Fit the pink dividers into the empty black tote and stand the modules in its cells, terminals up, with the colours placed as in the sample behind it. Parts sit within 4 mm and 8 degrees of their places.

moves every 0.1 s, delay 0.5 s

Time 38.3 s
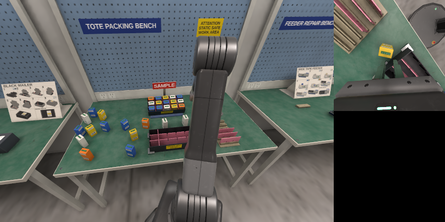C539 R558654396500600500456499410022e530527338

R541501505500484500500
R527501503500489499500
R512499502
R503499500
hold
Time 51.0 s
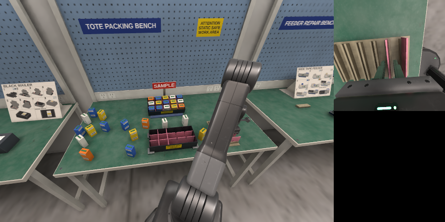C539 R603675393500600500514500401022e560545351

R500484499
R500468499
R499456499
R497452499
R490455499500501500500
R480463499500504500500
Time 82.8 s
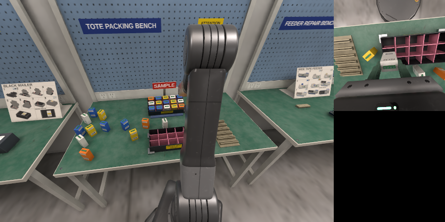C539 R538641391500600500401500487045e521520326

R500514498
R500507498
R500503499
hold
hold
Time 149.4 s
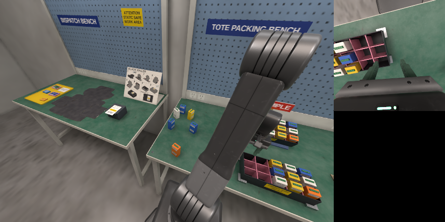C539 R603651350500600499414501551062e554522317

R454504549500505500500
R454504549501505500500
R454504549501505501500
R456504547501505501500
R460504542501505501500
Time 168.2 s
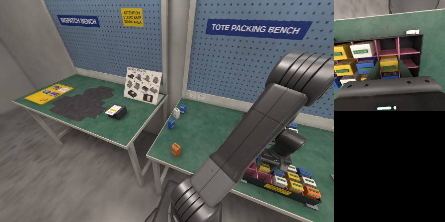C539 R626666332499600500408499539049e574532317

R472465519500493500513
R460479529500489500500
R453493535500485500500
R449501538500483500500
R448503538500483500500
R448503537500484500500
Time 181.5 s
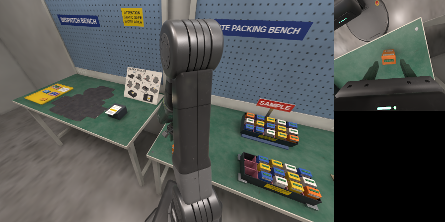C539 R513656364500600500426500567062e510517318

R502499499
hold
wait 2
R500511499500501500500
R501522499
R501525500500501500500
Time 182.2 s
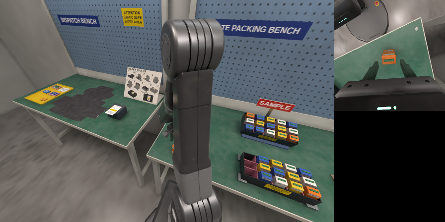C539 R514656364500600500426500567062e510517318

R500519500
R500510499
R500503499
hold
R501500500500500500472
hold
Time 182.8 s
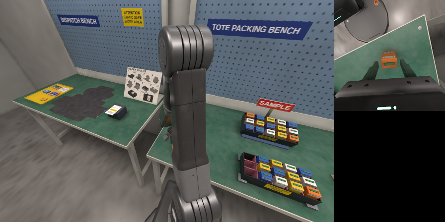C539 R514664363500600500427500568062e508521326

hold
R500499499
hold
hold
hold
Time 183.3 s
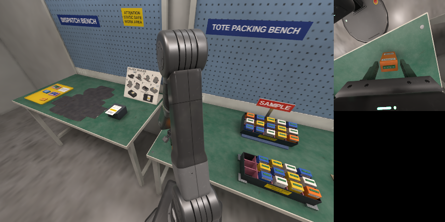C539 R514666364500600500427500568062e507522329

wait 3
R500483499
R502464499
R509450498500497500500
R520446496500495500500
R537456494500494500500
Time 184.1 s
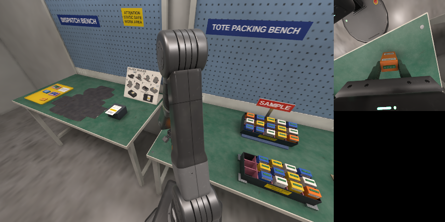C539 R514666363500600500427500568045e507522329

R552471492500493499500
R561486491500493499500
R564496491500494499500
R565501490499495499500
R565502490499495499500
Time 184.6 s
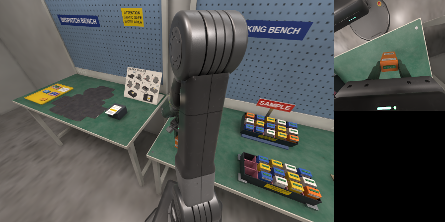C539 R520645363500600500424499565045e515514309

R566502490500495499500
R566502490500494499500
R565502489499494499500
R565502490499495499500
R565502490500495499500
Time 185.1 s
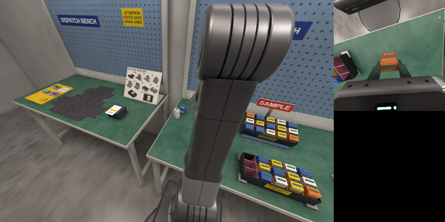C539 R552639358499600500417499556045e524512302

R565502490500495499500
R561502490500495499500
R555502491500495499500
R542501493500496499500
R528501495
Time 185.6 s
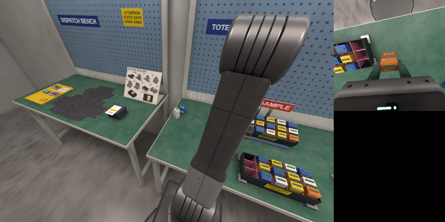C539 R587640353499600500412499547045e537515309

R513501497499499499500
hold
hold
R499499500
R499502500
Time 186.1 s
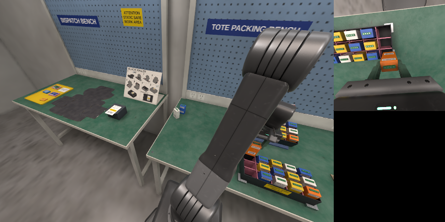C539 R615641349499600501408499540045e553521314

R499515500
R498529500
R499540501
R499543500
R499535499
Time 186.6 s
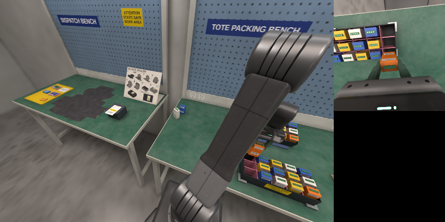C539 R617641348500600500408500539045e556522314

R499524499
R499515499
R499508499
hold
hold
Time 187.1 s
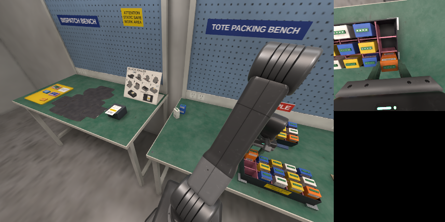C539 R617660349500600499408500539045e564528322

R499500500500500499510
R499500500500500500504
hold
hold
hold
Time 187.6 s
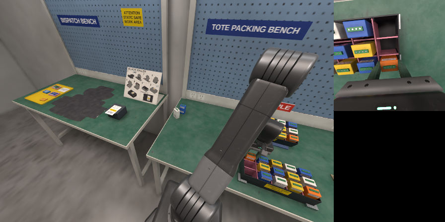C539 R617665349500600500408500539045e568532326

hold
hold
hold
hold
hold
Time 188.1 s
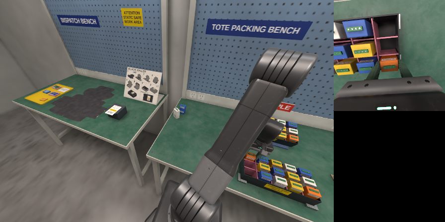C539 R617666349500600500408500539049e568532326

R498499499
R497499499
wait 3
R499481499
R497464501
R486459512500502499500
R474466527500504500513
R463480539500506500500
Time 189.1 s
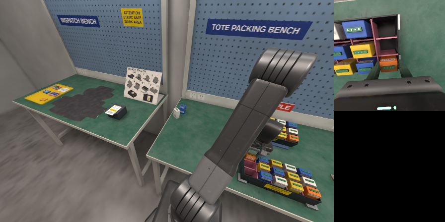C539 R616666349500600500408500539049e568531326

R457494545500508500500
R454502547500508500500
R454504547500508500500
R454504547501508501500
R454503548501508501500
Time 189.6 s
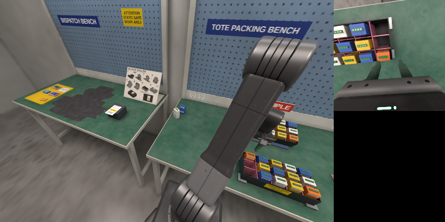C539 R611650355500600500409500542049e557524321

R454504548501508500500
R454504548501508500500
R454504547501508501500
R454504548501508501500
R454504548500508500500
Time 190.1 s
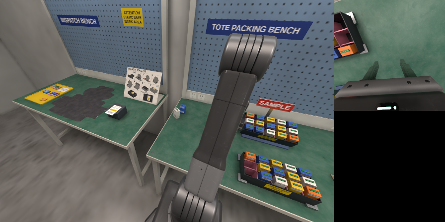C539 R587650379501600500416501555062e545525331

R455504548500508500500
R455503547501508501500
R455503547501508501500
R455503547501508500500
R455504547501508500500
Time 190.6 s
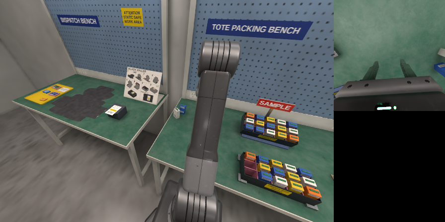C539 R562652406500600500426500567062e533531344

R458503545501508501500
R462503541501507501500
R471502530501505500500
R481501519500503500500
R492499509
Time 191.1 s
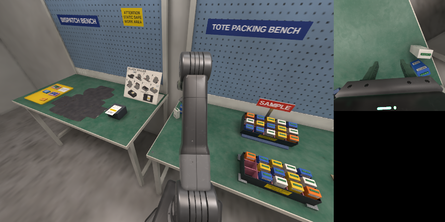C539 R538654432501600500437501578062e521542358

R498500502501501501500
hold
hold
hold
hold
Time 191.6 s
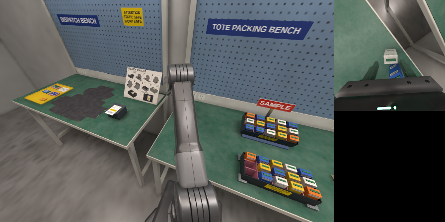C539 R520656451501600499446501584062e512555368

R502499499
hold
R502499498
hold
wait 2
R501510498500501500500
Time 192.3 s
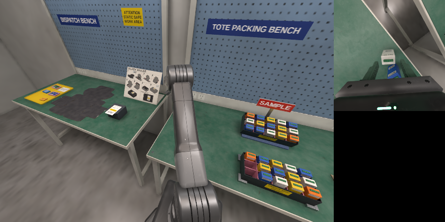C539 R519656451500600500447500585062e512555369

R501522498500502500500
R501525498500502500500
R501519499
R501509499
hold
R500499498
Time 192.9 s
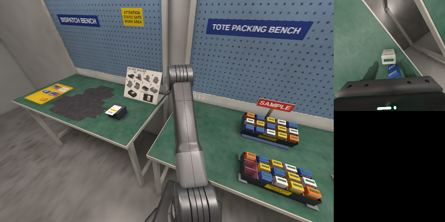C539 R520658451500600500447500585062e512556369

R500499499500500500472
R500499499
hold
hold
hold
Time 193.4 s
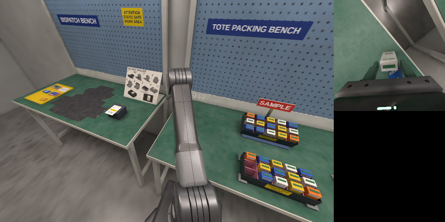C539 R520666451500600500449500586062e512560372

hold
hold
hold
R501482499
R502464498
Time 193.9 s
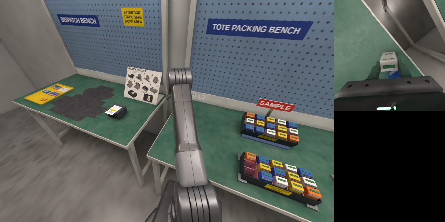C539 R520666451500600500449500586045e512560372

R506448492500497500500
R512445484500493500500
R523454471500491500500
R533469459500491500500
R538484452500492500500
R540494449499492500500
R541499449499492500500
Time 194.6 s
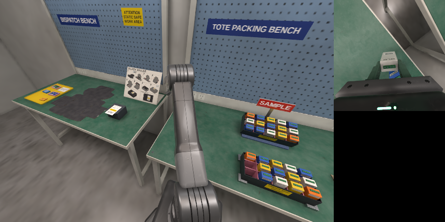C539 R521653450500600500447500585045e513553367

R542500449499493500500
R542500448500493499500
R541500448500493499500
R541500448499493500500
R541500449499493500500
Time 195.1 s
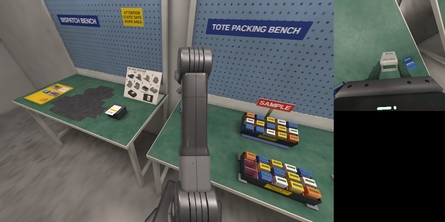C539 R538639429500600501434500575045e521534350

R541500449500493500500
R541500449500493499500
R541500449499493499500
R541500450499493499500
R541500449500493500500
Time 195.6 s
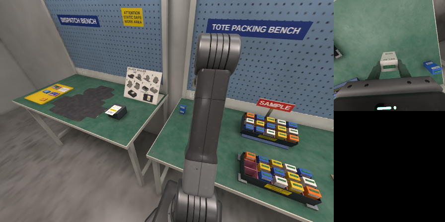C539 R560639402500600500425500566045e531524334

R541500449500493500500
R541501449499493499500
R541500450499493499500
R538500452499494499500
R535500457500494499500
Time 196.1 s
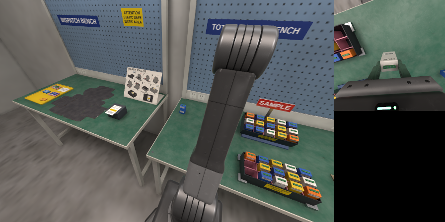C539 R582640375500600500416500555045e539519321

R527500468500495499500
R518500479499497500500
R508499490
R502499497
hold
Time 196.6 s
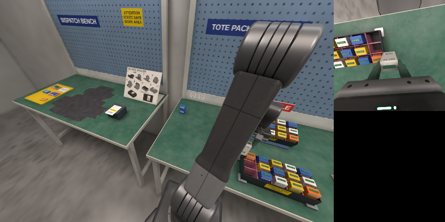C539 R604640348500600500410500544045e548518311

hold
hold
hold
R498500500
hold
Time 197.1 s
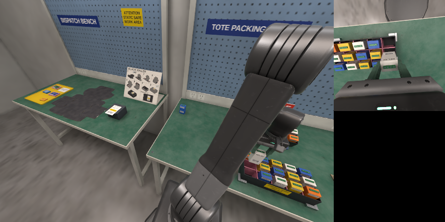C539 R612641338500600500408500539045e552518308

R498499500
hold
R499499500
R499502500
R499515500
R500529500
R500540501
R500543500
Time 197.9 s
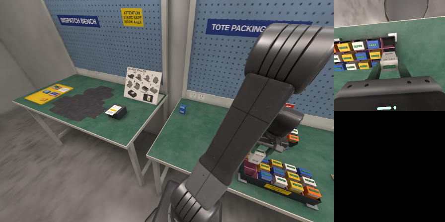C539 R612641338500600500408500539045e552518308

R499536499
R499525499501500499500
R499515500
R499508500
hold
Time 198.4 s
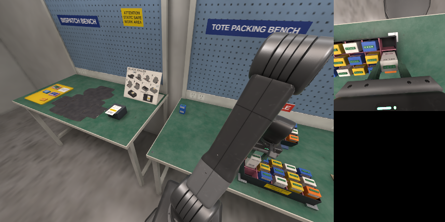C539 R612655338499600500408500539045e558522314

hold
R499500499500500500510
R499500499500500500504
hold
hold
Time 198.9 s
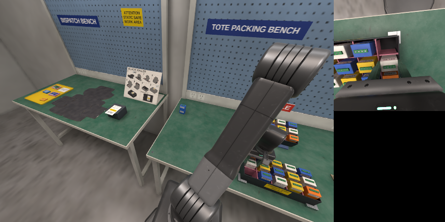C539 R612665338500600500408500539045e566528320

hold
hold
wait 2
R499483500
R497466502
R489460513
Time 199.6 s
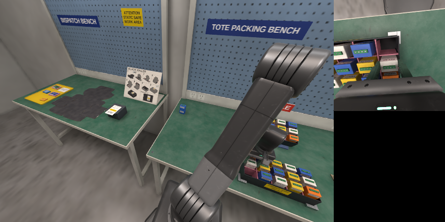C539 R612665338500600500408500539049e566528320

R481465528500500500513
R473479543500501500500
R468493551
R466501554500501500500
R466503554500502500500
R466504554
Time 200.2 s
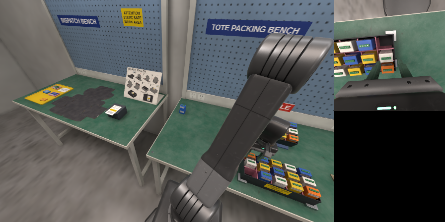C539 R609652342500600500408500539049e558523316

R466504554
R466504554501501501500
R466503554
R466503554501501500500
R466504553500502500500
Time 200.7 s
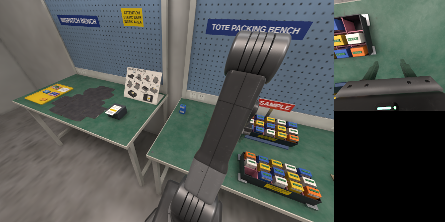C539 R592650370501600500409501542062e548523324

R466504553
R466503554501501501500
R466503554501501501500
R467503553501501500500
R467504553501501500500
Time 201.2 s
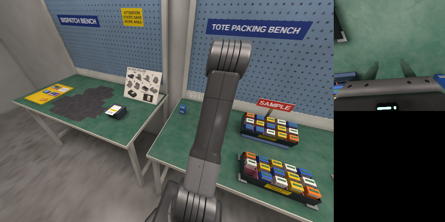C539 R574651399501600500410501543062e540529339

R467503553
R467503553500501500500
R467503553501502500500
R469503550
R472502545501501501500
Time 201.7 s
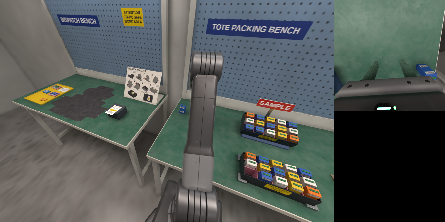C539 R556653428501600500411501545062e531540355

R479501533
R487501521
R494500509
R498499502
hold
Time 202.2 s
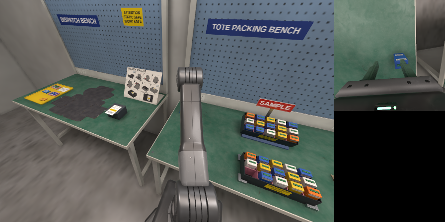C539 R538655457501600500412501547062e522559371

R501499499
hold
hold
R502499498
hold
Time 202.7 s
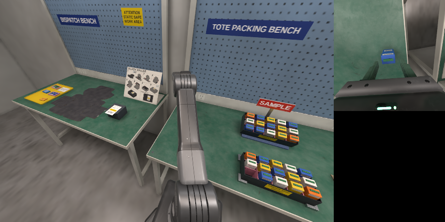C539 R533656465500600500412500548062e519569377

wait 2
R501510498
R501521497
R501524497
R500518499500499500500
R500510498
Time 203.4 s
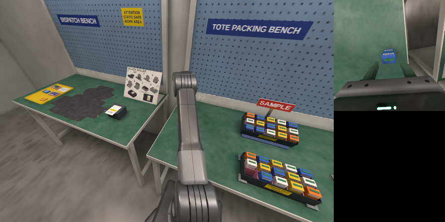C539 R534656465500600500412500548062e519569377

R500503499
hold
R501499499500500500472
hold
hold
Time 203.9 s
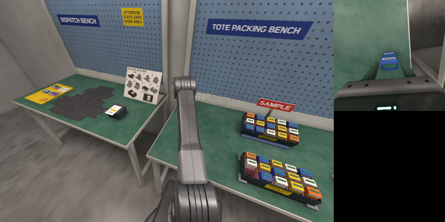C539 R534666464500600500412500547062e519573379

hold
hold
hold
hold
hold
hold
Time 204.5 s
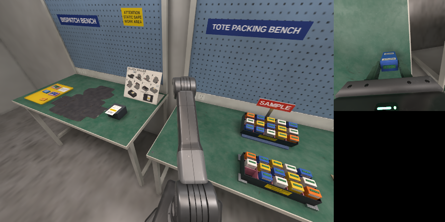C539 R534666465500600500412500547045e519573379

hold
R500498498
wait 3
R500482499
R501464498
R504449492
R508446483
R516453469500499500500
R524468455
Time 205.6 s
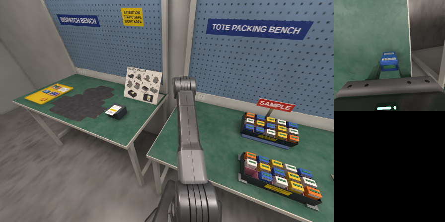C539 R534666464500600500412500547045e519573379

R529483447500499500500
R530493444
R530498443499499500500
R530500443499499500500
R530500443500499500500
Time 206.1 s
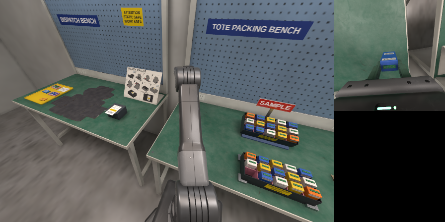C539 R537643457500600500411500546045e521556370

R530500443500499500500
R530499443
R530500443499499499500
R530500443
R530500443499499500500
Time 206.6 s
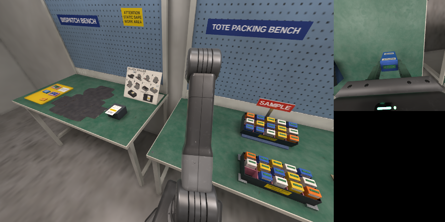C539 R553639428500600500411500545045e528535350

R530500444500499500500
R530500444500499500500
R530500443
R530500443499499499500
R530499444499499499500
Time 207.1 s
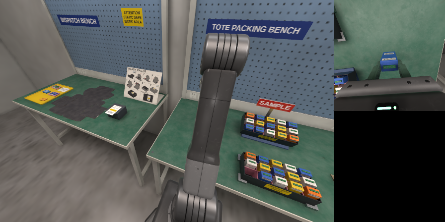C539 R569639398500600500410500543045e535524333

R530499444
R530500444499499500500
R530500445
R528500447500499499500
R525500452500499499500
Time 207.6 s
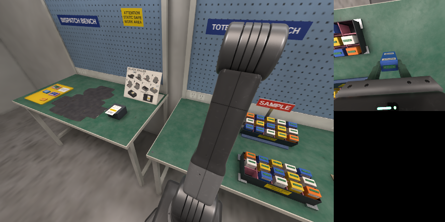C539 R586640367500600501409500541045e540518317

R519500464
R513500477
R507500489
hold
hold
